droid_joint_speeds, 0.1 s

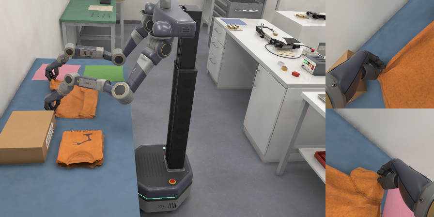R joints -2 45 -1 51 -2 -56 3, 699 -181 849, 4 -1 -100, 100 -1 4, 0, tips 12 49 120, 23 56 125, 3 58 125, -13 50 122, -28 52 109. L joints 30 51 -72 65 28 -52 31, 642 156 828, 3 0 -100, -100 9 -3, 0, tips 15 -52 120, 26 -55 125, 4 -56 125, -12 -51 122, -28 -53 109. Torso joints 611. Base. Camera 319 1609 1727, -17 -84 -52, -99 15 7

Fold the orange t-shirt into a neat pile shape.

[0.00, -0.20, 0.00, 0.61, 0.00, -0.32, 0.00, 1.00, 0.000, 0.000, 0.000, 0.000, 0.000, 0.000, 0.000, 0.000, 0.000, 0.000, 0.000, 0.000, 0.000, 0.000, 0.000, 0.17, -0.10, -0.03, 0.30, -0.20, -0.03, 0.08, 1.00, 0.000, 0.000, 0.000, 0.000, 0.000, 0.000, 0.000, 0.000, 0.000, 0.000, 0.000, 0.000, 0.000, 0.000, 0.000, 0.000, 0.000, 0.000, 0.00]
